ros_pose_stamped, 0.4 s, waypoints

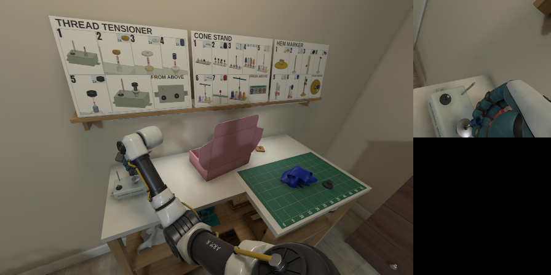R 625 -253 117, 0 0 -100, 98 20 0, 3, tips 14 39 125, 24 61 126, 6 53 124, -10 41 61, -22 40 55. Base. Head -48 28. Camera 99 -72 599, 54 -66 -52, -74 -66 7
pose: {position: {x: 0.6247, y: -0.2529, z: 0.1166}, orientation: {x: 0.631, y: 0.776, z: 0.002, w: 0.002}}
gripper: {position: 0.0033}
thumb: {thumb_x: 0.0140, thumb_y: 0.0387, thumb_z: 0.1250}
index: {index_x: 0.0245, index_y: 0.0610, index_z: 0.1258}
middle: {middle_x: 0.0059, middle_y: 0.0529, middle_z: 0.1244}
ring: {ring_x: -0.0097, ring_y: 0.0411, ring_z: 0.0609}
little: {little_x: -0.0215, little_y: 0.0399, little_z: 0.0547}
base: {forward: 0.0000, left: 0.0000, turn_left: 0.000}
head: {pan: -0.844, tilt: 0.487}

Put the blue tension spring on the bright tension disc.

pose: {position: {x: 0.6242, y: -0.2522, z: 0.1139}, orientation: {x: 0.631, y: 0.776, z: 0.002, w: 0.001}}
gripper: {position: 0.0000}
thumb: {thumb_x: 0.0166, thumb_y: 0.0445, thumb_z: 0.1236}
index: {index_x: 0.0233, index_y: 0.0555, index_z: 0.1241}
middle: {middle_x: 0.0060, middle_y: 0.0528, middle_z: 0.1237}
ring: {ring_x: -0.0097, ring_y: 0.0412, ring_z: 0.0608}
little: {little_x: -0.0213, little_y: 0.0399, little_z: 0.0545}
base: {forward: 0.0001, left: -0.0001, turn_left: 0.000}
head: {pan: -0.842, tilt: 0.486}
